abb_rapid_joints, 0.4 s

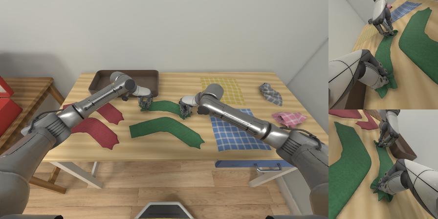R joints 37 40 -51 104 50 -56 6, 626 -117 837, 0 0 -100, 61 79 0, 0, tips 18 46 135, 26 54 136, 2 55 135, -11 50 131. L joints 46 33 -47 83 74 -61 -32, 684 106 838, 0 0 -100, -29 96 0, 0, tips 17 -39 135, 25 -53 135, 8 -54 136, -11 -51 132. Torso joints 773. Base. Head 0 50. Camera 131 0 1467, 64 0 -77, 0 -100 0
T_ROB_R: MoveAbsJ [36.8,40.4,-51.0,103.7,49.9,-56.3,6.1], vmax, fine, tool0;
T_ROB_R: g_MoveTo 0.0;
T_ROB_R: Set_thumb [17.7,46.1,134.8];
T_ROB_R: Set_index [25.6,53.9,135.6];
T_ROB_R: Set_middle [2.1,54.6,134.9];
T_ROB_R: Set_ring [-11.3,49.8,131.1];
T_ROB_L: MoveAbsJ [46.1,33.5,-46.7,83.5,73.9,-61.2,-31.8], vmax, fine, tool0;
T_ROB_L: g_MoveTo 0.0;
T_ROB_L: Set_thumb [16.5,-38.6,134.9];
T_ROB_L: Set_index [25.1,-53.0,135.4];
T_ROB_L: Set_middle [7.7,-53.8,136.2];
T_ROB_L: Set_ring [-11.0,-51.1,131.6];
Set_torso [773.4];
Set_base [0.0,0.0,0.0];
Set_head [0.1,50.1];

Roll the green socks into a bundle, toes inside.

T_ROB_R: MoveAbsJ [36.8,40.3,-51.1,103.7,49.9,-56.4,6.1], vmax, fine, tool0;
T_ROB_R: Set_thumb [23.8,90.3,107.5];
T_ROB_R: Set_index [18.1,28.5,122.0];
T_ROB_R: Set_middle [5.7,41.9,127.5];
T_ROB_R: Set_ring [-11.1,52.2,131.6];
T_ROB_L: MoveAbsJ [46.0,33.4,-46.8,83.2,74.0,-61.2,-32.1], vmax, fine, tool0;
T_ROB_L: Set_thumb [23.5,-84.5,108.9];
T_ROB_L: Set_index [17.7,-27.6,121.8];
T_ROB_L: Set_middle [4.8,-38.1,127.6];
T_ROB_L: Set_ring [-11.0,-51.8,131.6];
Set_base [-0.1,0.0,0.0];
